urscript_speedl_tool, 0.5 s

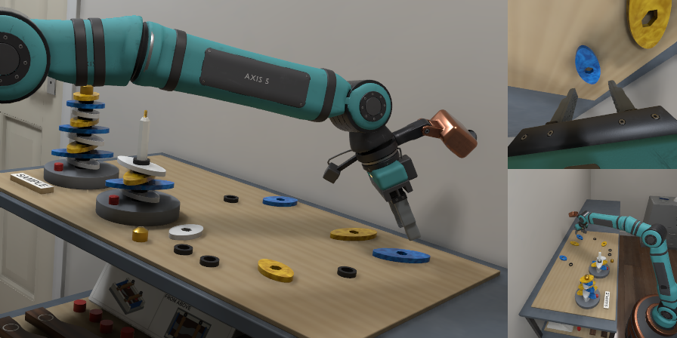R 301 349 1181, 50 87 3, -5 0 100, 58. Base. Camera 417, 3 23 97, 99 -11 0

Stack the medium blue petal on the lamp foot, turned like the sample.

speedl(in_tool([0.032, -0.001, 0.057, 0.01, 0.00, 0.02]), a=5)
rq_move(121)
set_base([0.000, 0.000, 0.000])
